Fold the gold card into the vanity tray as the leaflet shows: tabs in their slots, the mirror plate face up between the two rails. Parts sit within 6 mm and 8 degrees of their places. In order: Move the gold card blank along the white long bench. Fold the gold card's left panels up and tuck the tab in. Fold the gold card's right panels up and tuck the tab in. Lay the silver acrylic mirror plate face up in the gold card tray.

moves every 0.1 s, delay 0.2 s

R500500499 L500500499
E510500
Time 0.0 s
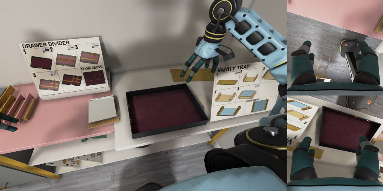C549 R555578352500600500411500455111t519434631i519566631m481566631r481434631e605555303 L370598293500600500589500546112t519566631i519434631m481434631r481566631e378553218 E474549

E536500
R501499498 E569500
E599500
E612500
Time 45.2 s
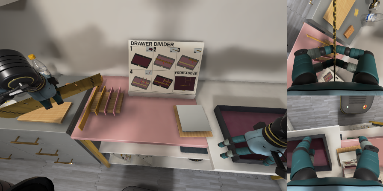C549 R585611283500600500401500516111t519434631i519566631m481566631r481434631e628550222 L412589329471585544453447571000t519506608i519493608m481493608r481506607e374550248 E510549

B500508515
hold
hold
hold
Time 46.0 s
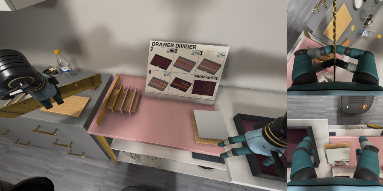C549 R585611283500600500401500516111t519434631i519566631m481566631r481434631e628551220 L412588329471585544453447571000t519506608i519493608m481493608r481506607e375550250 E510549

L544509508500509500500
L555511509500511500500
L562513508500512500500
L565514504500512499500
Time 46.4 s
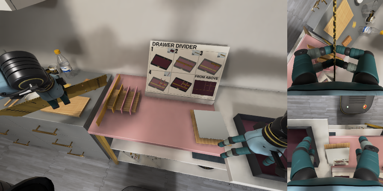C549 R585611283500600500401500516111t519434631i519566631m481566631r481434631e628551220 L421591331474585546458447574000t519506608i519493608m481493608r481506607e377551262 E510549

L565513498501513499500
L565512493500513499500e528508550
L564511489501514499500
L564511485500514500500
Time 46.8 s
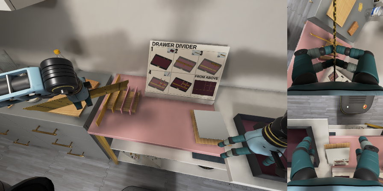C549 R585611283500600500401500516111t519434631i519566631m481566631r481434631e628550220 L446596333481585549471447580000t519506608i519493608m481493608r481506607e384555280 E510549

L563512482500514499500
L563512481500513499500
L562514482500513499500
L562516483500513499500
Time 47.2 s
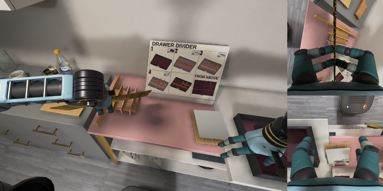C549 R585611283500600500401500516111t519434631i519566631m481566631r481434631e628550220 L468600328489585552484447583000t519506608i519493608m481493608r481506607e398558296 E510549

L562519486500513499500
L561522488500513499500
L559527492500513499500e550512517
L555533495500512499500
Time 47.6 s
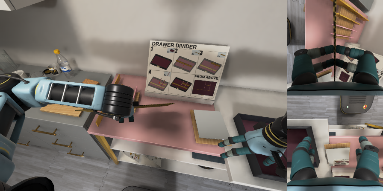C549 R585611283500600500401500516111t519434631i519566631m481566631r481434631e628550220 L487605324496585553494447585000t519506608i519493608m481493608r481506607e416563306 E510549

L545542497500510499500
L533549498500508499500
L518545498
L507537498
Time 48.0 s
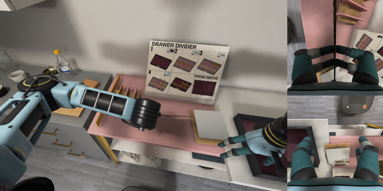C549 R585611283500600500401500516111t519434631i519566631m481566631r481434631e627550220 L507620322503585552506447585000t519506608i519493608m481493608r481506607e430569310 E510549

L500526497
L498519495
L498514492
L498511490
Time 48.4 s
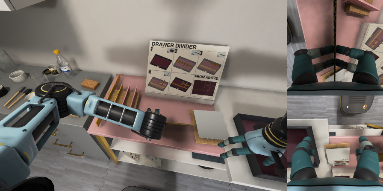C549 R585611283500600500401500516111t519434631i519566631m481566631r481434631e628550220 L509630322505585553508447585000t519506608i519493608m481493608r481506607e432574308 E510549

L498508491
hold
L498502499
hold
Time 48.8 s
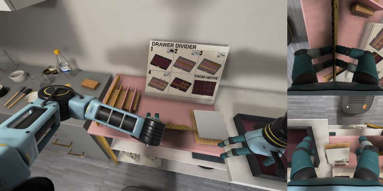C549 R585611283500600500401500516111t519434631i519566631m481566631r481434631e628550220 L509633319505585553508447584000t519506607i519493608m481493608r481506607e433576308 E510549

hold
L498510494t500496497i500509493m500509493r500492493
L497519487t500500501i500500501m500500501r500500501
L497526482498500500500t500502500i500498500m500498500r500502500
L497527482495500500500t500504500i500496499m500496499r500504500
